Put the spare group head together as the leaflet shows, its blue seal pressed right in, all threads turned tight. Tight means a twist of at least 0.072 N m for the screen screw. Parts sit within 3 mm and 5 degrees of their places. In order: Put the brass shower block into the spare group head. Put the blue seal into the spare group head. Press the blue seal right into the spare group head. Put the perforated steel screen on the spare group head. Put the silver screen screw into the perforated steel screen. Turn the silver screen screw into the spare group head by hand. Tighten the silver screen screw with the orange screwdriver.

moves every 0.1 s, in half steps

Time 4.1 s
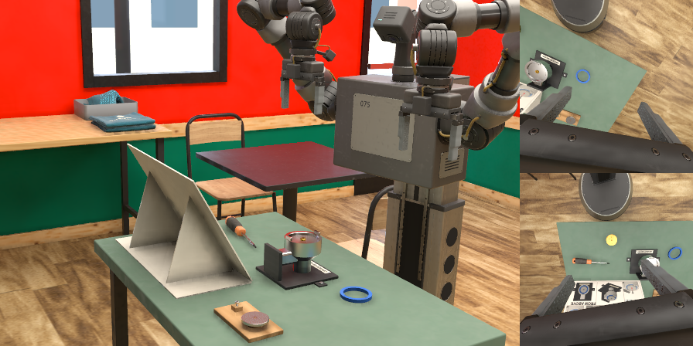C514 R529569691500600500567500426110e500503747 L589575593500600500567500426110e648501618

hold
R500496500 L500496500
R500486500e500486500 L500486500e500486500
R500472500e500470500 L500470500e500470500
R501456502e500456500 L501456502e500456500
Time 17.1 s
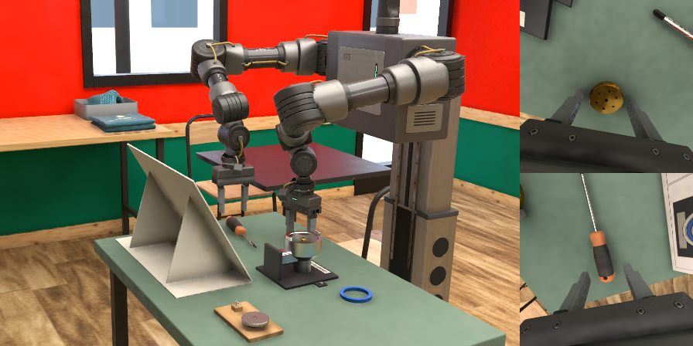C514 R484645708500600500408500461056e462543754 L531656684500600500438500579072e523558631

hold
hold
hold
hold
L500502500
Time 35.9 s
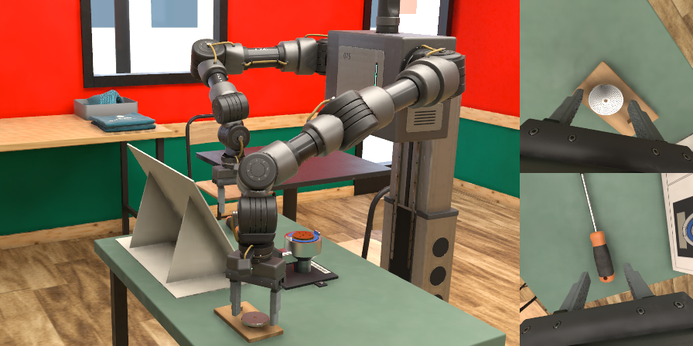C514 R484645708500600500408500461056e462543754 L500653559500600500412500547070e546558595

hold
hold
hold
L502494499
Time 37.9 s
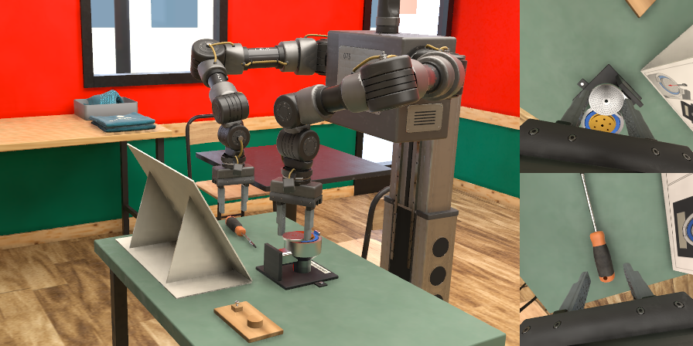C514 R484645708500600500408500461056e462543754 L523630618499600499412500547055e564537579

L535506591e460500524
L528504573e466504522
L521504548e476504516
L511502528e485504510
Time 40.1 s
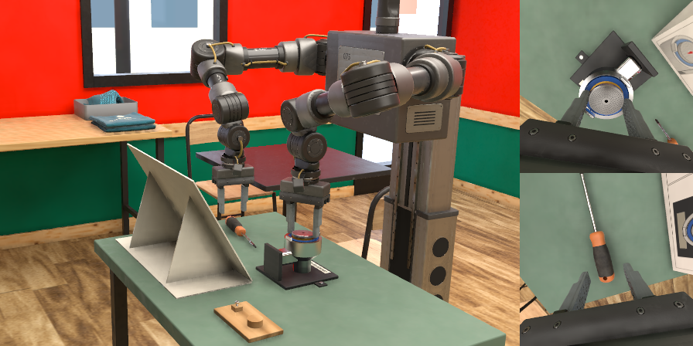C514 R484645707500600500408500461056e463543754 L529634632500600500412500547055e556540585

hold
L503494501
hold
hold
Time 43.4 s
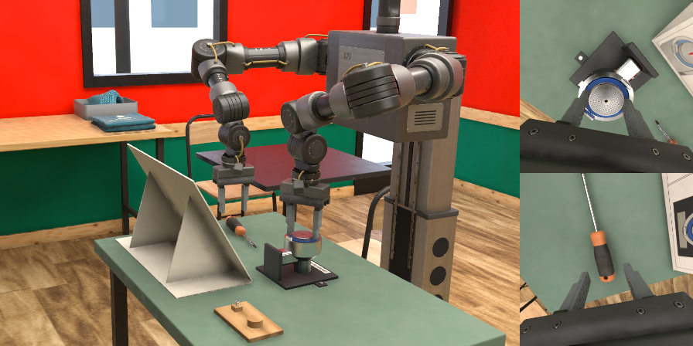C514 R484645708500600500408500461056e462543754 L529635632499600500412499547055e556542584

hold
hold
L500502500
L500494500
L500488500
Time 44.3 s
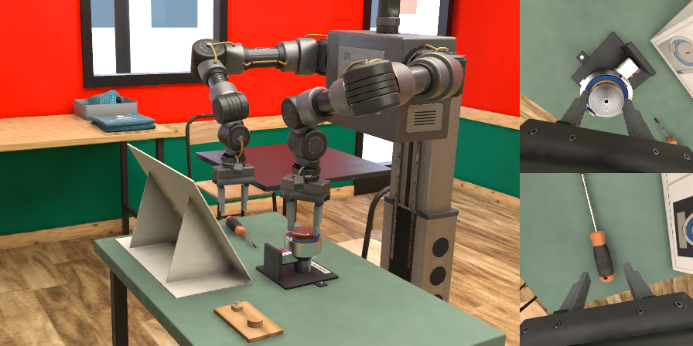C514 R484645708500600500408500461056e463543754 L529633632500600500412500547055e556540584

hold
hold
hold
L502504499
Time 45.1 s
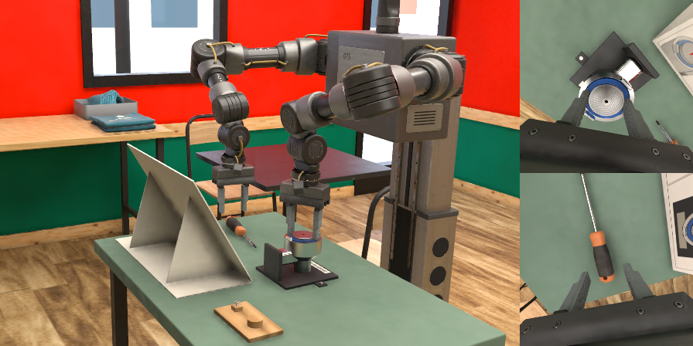C514 R484645708500600500408500461056e462543754 L529635632500600500412500547055e556542584

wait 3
L500502500
L500502500500500500514
L500502500500500500509
hold
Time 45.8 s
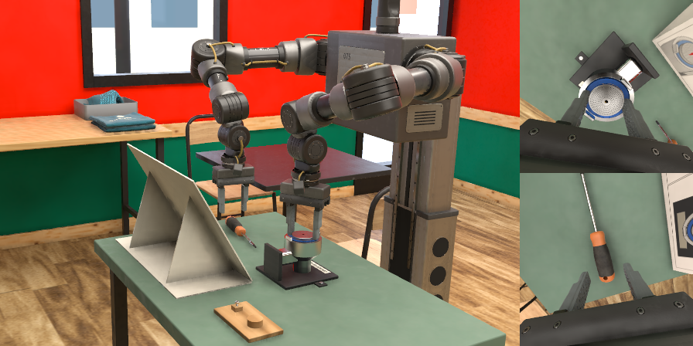C514 R484645708500600500408500461056e462543754 L529635632500600500412500547059e556542584

hold
L500498500
L500490500
L500478500500500500460e499472503
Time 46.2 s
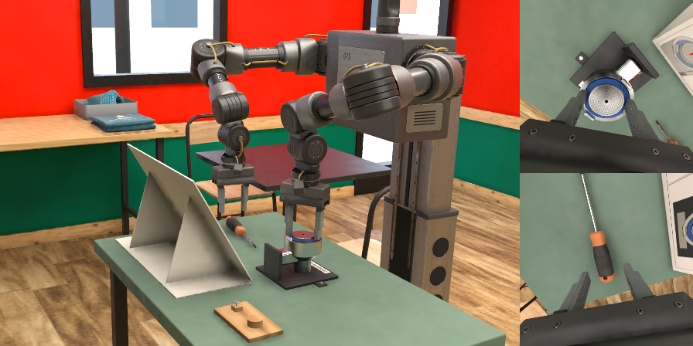C514 R484645708500600500408500461056e463543754 L529635632500600500412500547064e556542584

L495460491500498500500e498444505
L486448480500492500500e506432500
L467456455500472500500
L451478429500452500500
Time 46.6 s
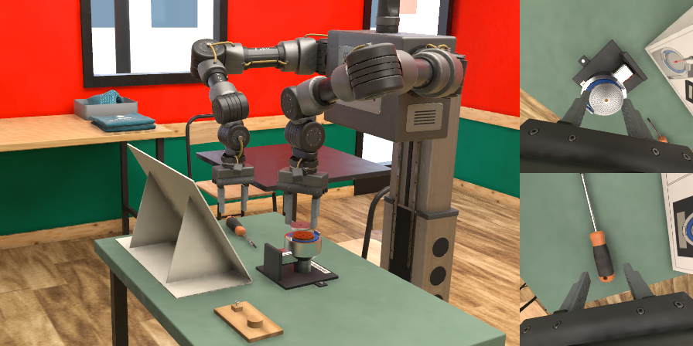C514 R484645708500600500408500461056e463543754 L526627628500600500408500540053e558531584

L441496409500440500500
L438506406500438500500
L438510406500436500500
L438514411498434501500
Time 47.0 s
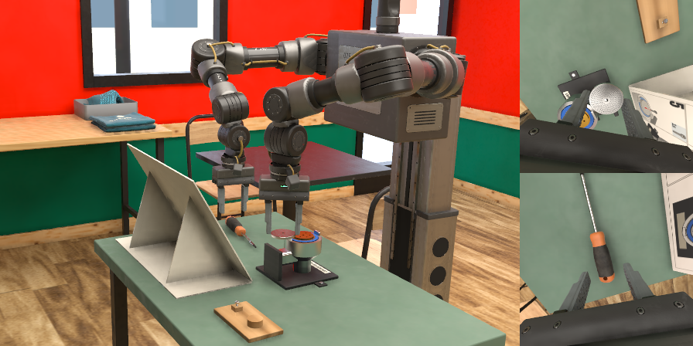C514 R484645707500600500408500461056e463543754 L514627610501600501400501500053e561533581

L439520410498434501500
L438524411498436501500e478520511
L440530412498438501500e469526519
L441534414498438501500e460532530
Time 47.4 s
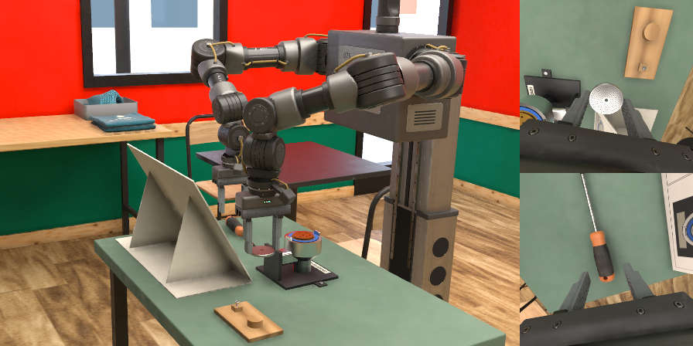C514 R484645708500600500408500461056e463543754 L502631592500600501410501457053e557537584

L442542417498436501500
L446548422498438501500
L457556439498444501500
L471560460498454501500
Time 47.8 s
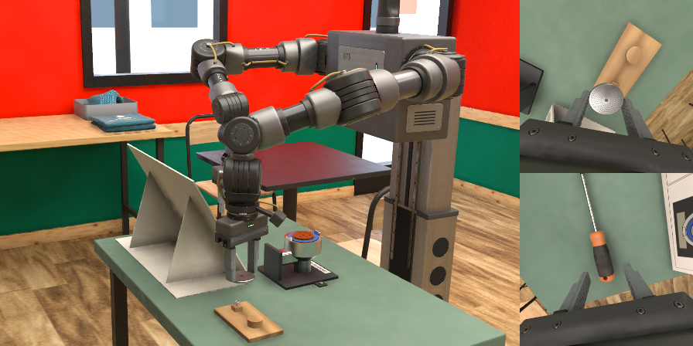C514 R484645708500600500408500461056e462543754 L492640577500600501435501424053e547547593

L486552482498468501500
L495538493498478501500
hold
L500506500
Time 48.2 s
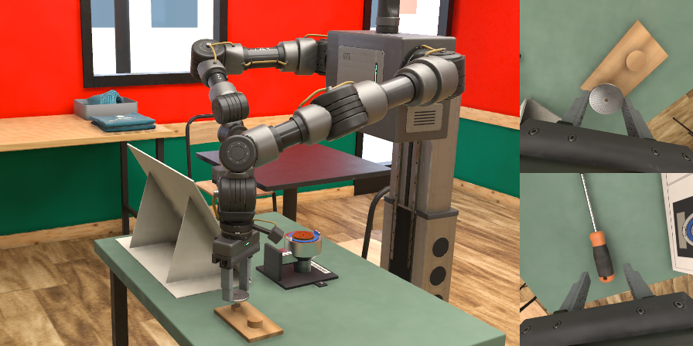C514 R484645708500600500408500461056e462543754 L490648574500600500449500414053e542555598

hold
L501502502
hold
hold
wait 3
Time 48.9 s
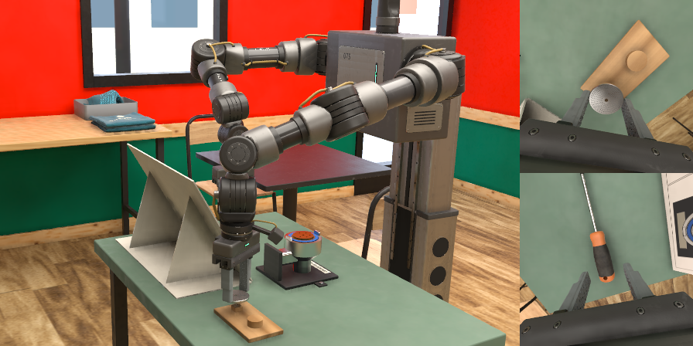C514 R484645708500600500408500461056e462543754 L490648575500600500449500414053e543555598

hold
L500488500
L501474502
L502450506
L510436515500498500500
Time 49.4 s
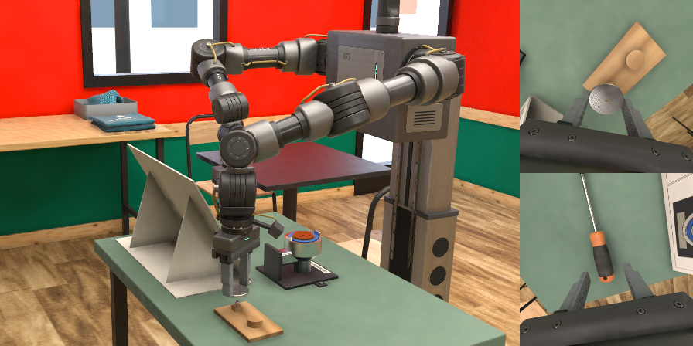C514 R484645708500600500408500461056e463543754 L490644575500600500448500414053e544551596

L524434536500494500500
L539448556500488500500e557452448
L549464571500484500500e553454454
Re499500498 L554476580502484499500e545462466
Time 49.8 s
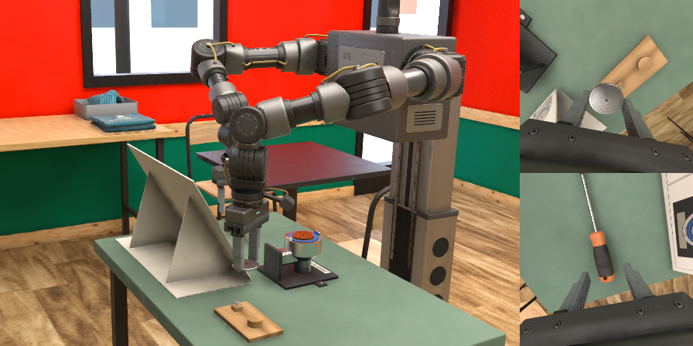C514 R484645707500600500408500461056e463543754 L497633584499600499454499411053e554542586

L558484583501484497500e535474474
L555488582501484497500e525474482
L555490582502482499500e522480485
L558494583502482499500e517492489
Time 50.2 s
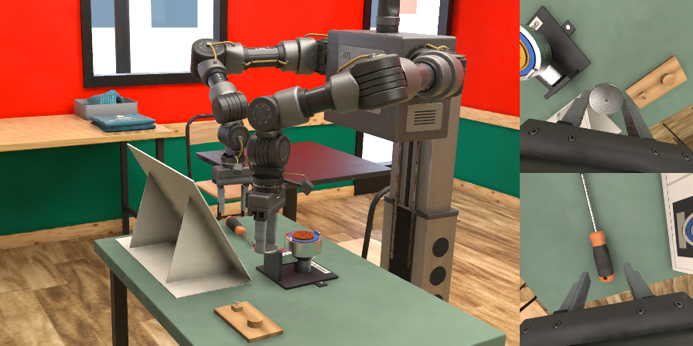C514 R484645708500600500408500461056e463542754 L507630600499600499465499406053e560536582

L556498583502482499500e512504491
L555500582502484499500e501502502
L556506583501484497500e490490506
L553504582501484497500e483490511
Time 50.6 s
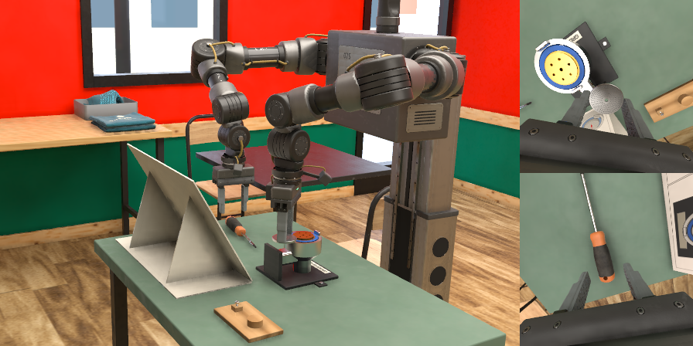C514 R484645708500600500408500461056e463543754 L518630616499600500476499403053e561536581

L551504577501484497500e481498512
L547504572502484499500e480508514
L535504553502488499500e482506514
L524504534
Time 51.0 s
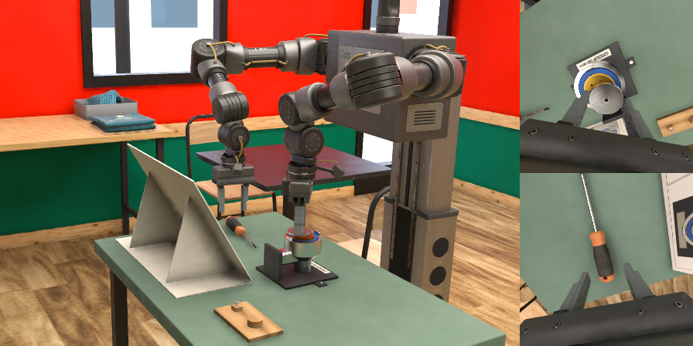C514 R484645708500600500408500461056e463542754 L527631630500600500486500401053e557536584

L510502515500498500500
L505500507500498500500
hold
hold
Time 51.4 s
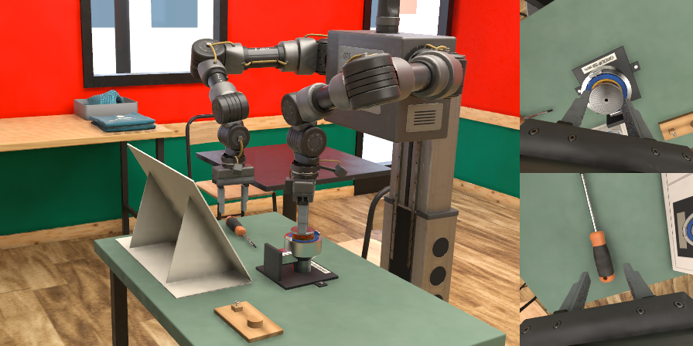C514 R484645708500600500408500461056e463542754 L528631632500600500487500401053e556537584

hold
L502504499
L504510500
L504514500
L503514501
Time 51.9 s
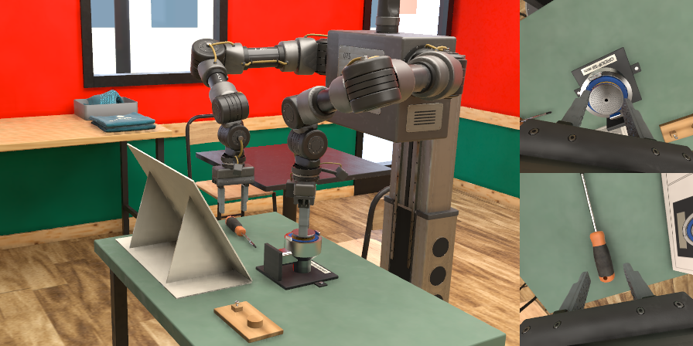C514 R484645708500600500408500461056e463542754 L529633632500600500487500401053e556538584

L500514500
L500512500
hold
L500504500
hold
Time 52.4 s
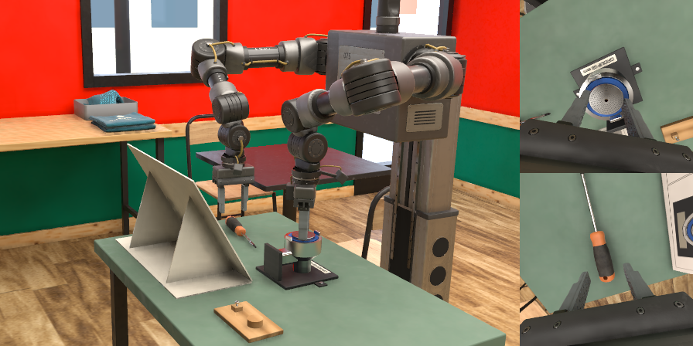C514 R484645708500600500408500461056e463542754 L529634632500600500487500401054e556539584

hold
L500502500
L500502500500500500514
L500502500500500500511
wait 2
L500498500
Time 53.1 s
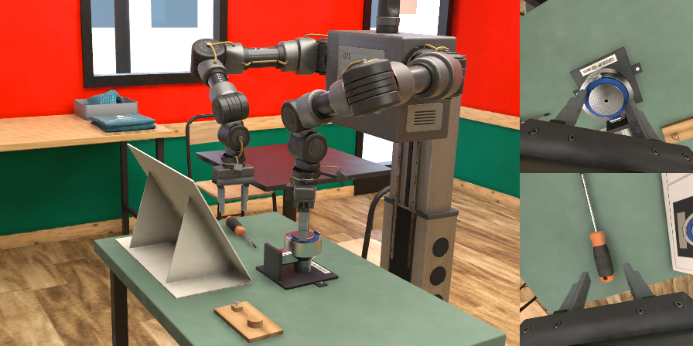C514 R484645708500600500408500461056e463542754 L529635632500600500487500401065e556540584

L500490500
L499478498
L492460490
L482450477
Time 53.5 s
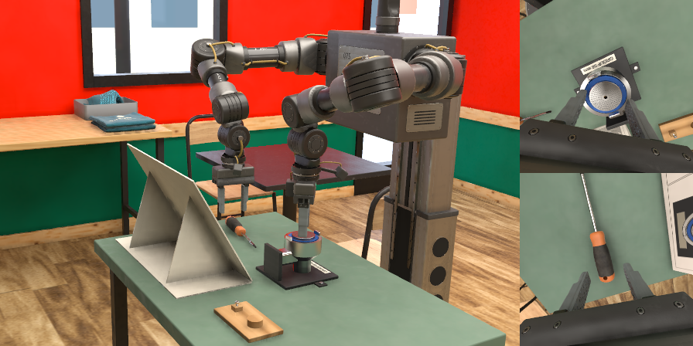C514 R484645708500600500408500461056e463542754 L529631631500600500487500401065e557537584

L465462449500502500500
L450484427500504500500
L442500411500504500500e519492488
L439506408500504500460e510494494
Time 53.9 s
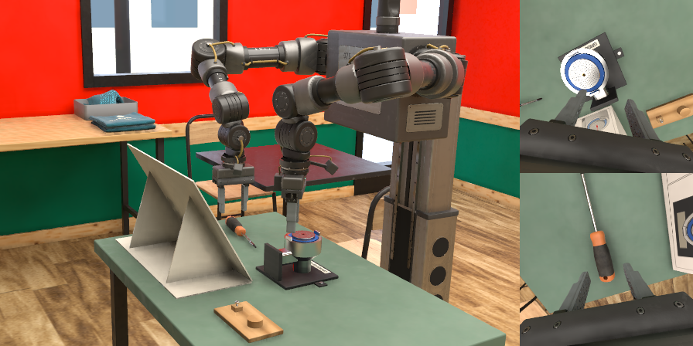C514 R484645708500600500408500461056e463542754 L520626619500600500485500401065e561533581

L438510406500504500500
L438516411500504500500
L438520412498504501500
L440526412498504501500
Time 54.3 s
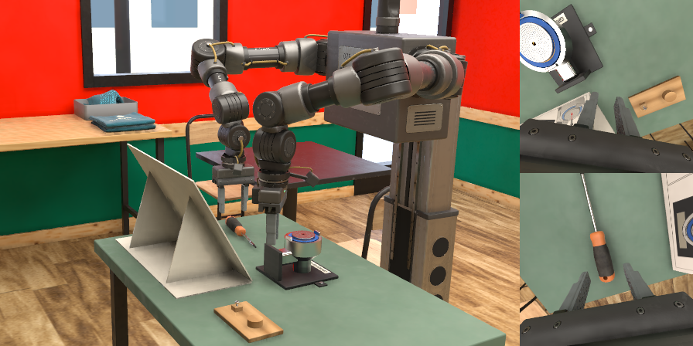C514 R484645708500600500408500461056e463543754 L508629601500600501482501402024e560534582

L441530414498504501500
L441534414e456522530
L442540417498504501500e447532540
L446546422e440544549
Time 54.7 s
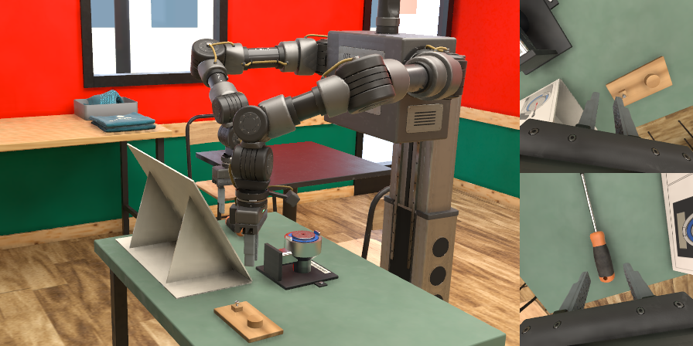C514 R484645707500600500408500461056e463543754 L497635584500600501480501402025e552539588

L459558443498504501500e449558552
L470560462e458556546
L486554482499502503500e477548528
L495536493
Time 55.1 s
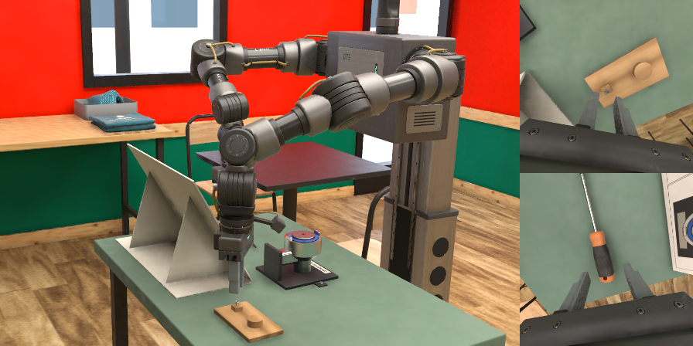C514 R484645708500600500408500461056e463543754 L490646575500600500478501402025e543550597

L500516500
hold
hold
hold
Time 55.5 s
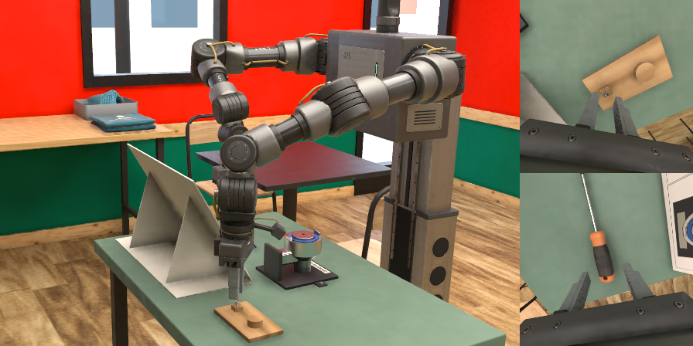C514 R484645708500600500408500461056e463542754 L490648575499600500478500402025e543551597

L500508500
L503516501
L504522500
L503518501
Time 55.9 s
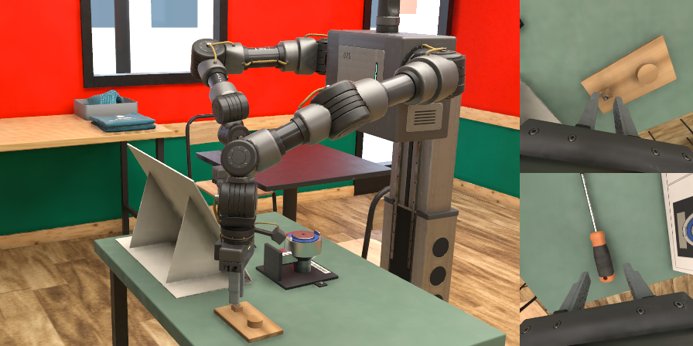C514 R484645708500600500408500461056e463542754 L491651575499600500478500402025e543553597

L501512502
hold
L500500500
L502498499500500500475
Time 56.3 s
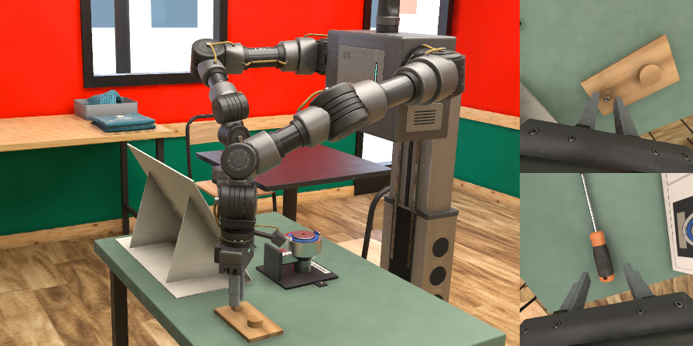C514 R484645708500600500408500461056e463542754 L491652575499600500478500402025e542554598

hold
hold
L500500500
L500498500
L500490500
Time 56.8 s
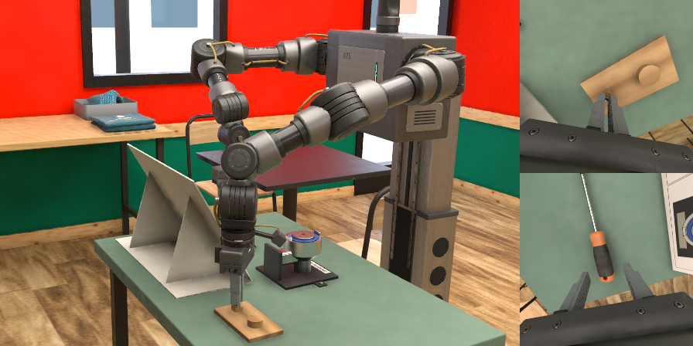C514 R484645708500600500408500461056e463542754 L491652575499600500478500402007e543554598

L501474502
L505450507
L510430515500502500500
L526422539500512500500
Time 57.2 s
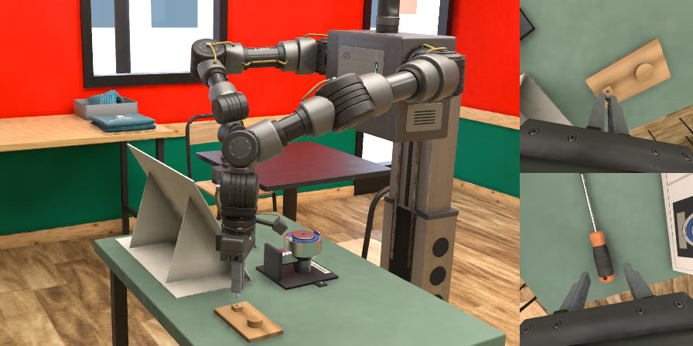C514 R484645708500600500408500461056e463542754 L492644576499600500478500402007e546547593

L542430565501524497500e549426449
L556440583501532497500
L563450591501534497500
L563458596502534499500
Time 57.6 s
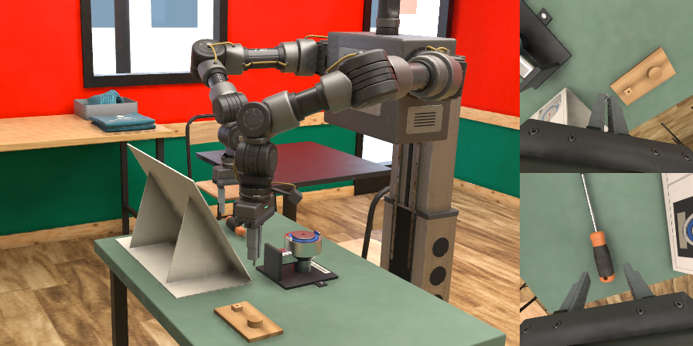C514 R484645708500600500408500461056e462543754 L501631590500600499460499408007e556534585

L565468597502534499500
L566478599502534499500e521478488
L567486601501534497500e506482498
L567496601501534497500e495490504
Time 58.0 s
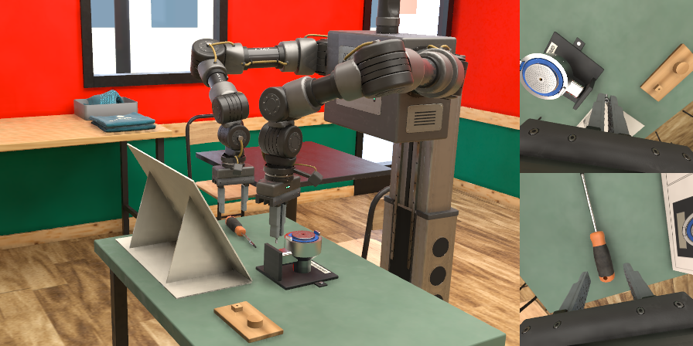C514 R484645707500600500408500461056e463542754 L514626609499600500440499420007e561529582

L564504600501534497500e488498507
L559506591502530499500e480502514
L552508579502526499500
L539506558500518500500
